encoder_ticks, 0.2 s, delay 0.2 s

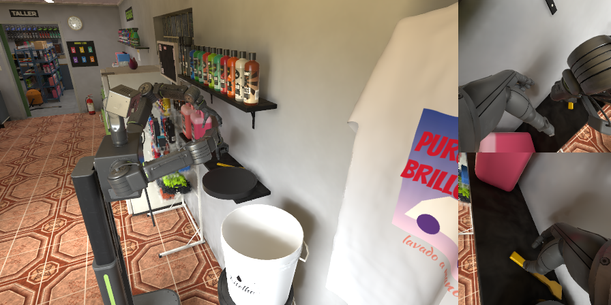R joints 105 -3 -103 72 -89 46 -151, 545 187 58, 2 3 -100, 63 77 3, 19, tips 13 17 104, 13 61 105, 5 37 62, -8 34 56, -18 33 50. L joints -24 135 47 107 105 -64 51, 505 212 240, 0 0 -100, -100 0 0, 81, tips 13 10 103, 18 -89 104, 3 -89 105, -11 -90 102, -24 -88 86. Torso joints 929. Camera 239 -1158 714, 23 88 -42, 97 -26 0
3238,2019,875,2864,1030,2575,328,19,13,17,104,13,61,105,5,37,62,-8,34,56,-18,33,50,1779,3585,2581,3268,3239,1315,2630,81,13,10,103,18,-89,104,3,-89,105,-11,-90,102,-24,-88,86,929

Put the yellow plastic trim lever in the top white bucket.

3143,2020,916,2866,904,2594,366,19,13,18,104,13,61,105,5,37,63,-8,34,56,-17,33,50,1779,3585,2580,3269,3238,1315,2631,81,13,10,103,18,-89,104,3,-89,105,-11,-90,102,-24,-88,86,930
